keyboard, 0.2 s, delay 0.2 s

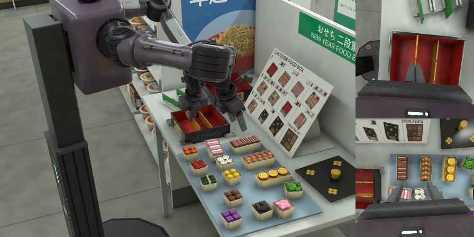R 161 806 1355, 29 95 13, 41 0 -91, 63. L 1 924 1611, -9 95 29, 95 -1 31, 2. Base. Camera 980, -3 50 87, 100 6 0

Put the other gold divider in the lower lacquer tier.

L> a1 f2 x2
